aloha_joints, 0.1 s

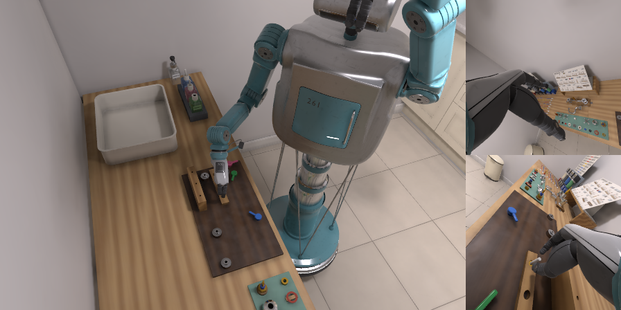R joints -15 15 6 113 36 -61 -32, 348 -262 61, 5 3 -100, 88 47 5, 13, tips 15 27 124, 15 68 125, 6 43 74. L joints 152 -9 -60 19 66 -110 27, 415 60 867, 19 0 -98, -98 0 -19, 96, tips 15 12 123, 21 -106 124, 4 -106 125. Torso joints 435. Base. Camera 1007 134 1133, -59 -31 -75, -47 88 0
[2.659, -0.149, -1.041, 0.339, 1.160, -1.927, 0.469, 1.00, 0.015, 0.012, 0.123, 0.021, -0.106, 0.124, 0.004, -0.106, 0.125, -0.266, 0.260, 0.113, 1.968, 0.636, -1.061, -0.563, 0.14, 0.015, 0.027, 0.124, 0.015, 0.068, 0.125, 0.006, 0.043, 0.074, 0.435, 0.000, 0.000, 0.000]

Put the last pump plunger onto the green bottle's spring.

[2.659, -0.149, -1.041, 0.339, 1.160, -1.927, 0.469, 1.00, 0.015, 0.012, 0.123, 0.021, -0.106, 0.124, 0.004, -0.106, 0.125, -0.265, 0.256, 0.102, 1.920, 0.641, -1.016, -0.589, 0.08, 0.015, 0.031, 0.124, 0.015, 0.063, 0.125, 0.006, 0.043, 0.074, 0.435, 0.000, 0.000, 0.000]
